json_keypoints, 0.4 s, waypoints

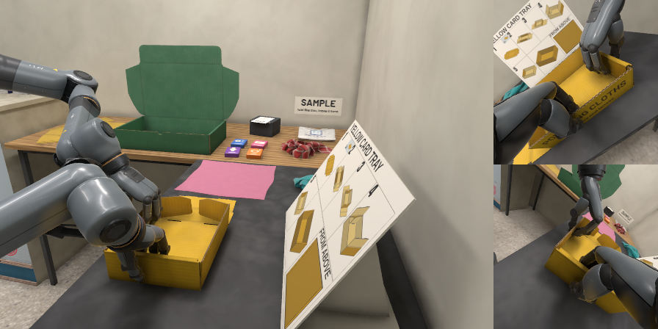R 558 -102 25, -1 2 -100, 22 98 1, 4, tips 17 44 121, 25 64 124, 6 65 124, -14 65 120. L 524 51 38, -5 -1 -100, -96 28 5, 0, tips 17 -39 123, 24 -53 124, 6 -53 124, -13 -51 121. Base. Camera 721 -630 444, 7 93 -35, 100 -7 1
{"right": {"points": [559.4, -103.9, 144.9, 555.8, -113.7, 24.8, 561.1, -90.1, 25.1], "thumb": [17.1, 44.0, 120.8], "index": [25.1, 64.5, 124.2], "middle": [5.6, 64.9, 123.5], "ring": [-14.2, 64.8, 120.1]}, "left": {"points": [530.0, 51.9, 157.7, 514.4, 54.0, 38.4, 533.6, 48.4, 37.4], "thumb": [17.5, -38.6, 123.1], "index": [24.0, -52.7, 123.8], "middle": [5.6, -52.6, 123.6], "ring": [-12.9, -51.2, 120.5]}, "base": [0.0, 0.0, 0.000]}

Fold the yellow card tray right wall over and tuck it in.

{"right": {"points": [562.5, -99.5, 145.1, 558.0, -112.5, 25.1, 564.2, -85.3, 25.2], "thumb": [17.2, 42.7, 120.9], "index": [25.1, 67.0, 124.4], "middle": [5.6, 67.3, 123.7], "ring": [-14.2, 67.1, 120.4]}, "left": {"points": [530.6, 55.3, 155.3, 515.1, 57.9, 35.9, 534.3, 52.4, 35.0], "thumb": [20.4, -60.8, 113.9], "index": [22.9, -39.1, 117.5], "middle": [5.6, -47.7, 121.4], "ring": [-12.9, -46.8, 118.6]}}
